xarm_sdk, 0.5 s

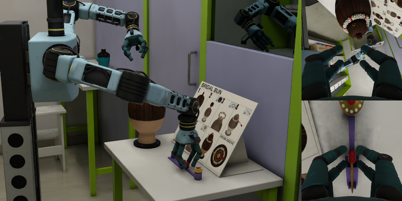R 523 -192 30, 0 0 -100, -97 -24 0, 18, tips 18 -17 132, 19 17 132, -19 17 131, -19 -17 131. L 378 233 380, -1 -79 -61, 95 -19 24, 35, tips 19 26 131, 19 -26 131, -19 -26 131, -19 26 131. Base. Camera 178 -1694 665, 13 96 -25, 99 -14 0
right.set_servo_cartesian([523.0, -192.0, 30.2, -179.8, -0.2, -75.8])
right.set_gripper_position(139)
right.move_thumb(18.5, -17.2, 131.6)
right.move_index(18.6, 17.3, 131.5)
right.move_middle(-18.6, 17.3, 131.3)
right.move_ring(-18.6, -17.2, 131.4)
left.set_servo_cartesian([378.1, 233.1, 380.2, 158.7, 49.3, 62.3])
left.set_gripper_position(267)
left.move_thumb(18.6, 25.7, 130.8)
left.move_index(18.6, -25.6, 130.6)
left.move_middle(-18.6, -26.0, 131.3)
left.move_ring(-18.6, 25.8, 131.1)
base.move(0.0, 0.0, 0.0)

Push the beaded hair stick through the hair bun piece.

right.set_servo_cartesian([523.2, -192.0, 30.2, -179.7, -0.2, -75.8])
right.set_gripper_position(9)
right.move_thumb(18.5, -7.2, 131.7)
right.move_index(18.6, 7.8, 131.5)
right.move_middle(-18.6, 7.9, 131.4)
right.move_ring(-18.6, -7.7, 131.4)
left.set_gripper_position(271)
left.move_thumb(18.6, 25.9, 130.8)
left.move_index(18.6, -25.9, 130.6)
left.move_middle(-18.6, -25.9, 130.6)
left.move_ring(-18.6, 26.0, 130.6)
base.move(0.0, -0.1, 0.0)
